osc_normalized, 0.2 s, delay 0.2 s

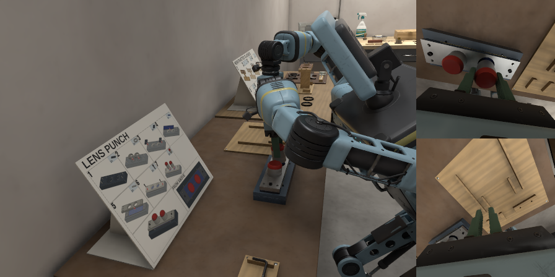R 399 -336 161, 0 0 -100, -68 -73 0, 15. L 414 -76 88, -12 4 -99, -34 -94 0, 44. Base. Camera 597 863 556, 4 -92 -40, -100 -2 -7

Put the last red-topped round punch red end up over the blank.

[0.000, 0.000, 0.000, 0.000, 0.000, 0.000, 0.73, 0.000, 0.000, -0.026, -0.007, -0.013, 0.000, 0.38, 0.000, 0.000, 0.000]
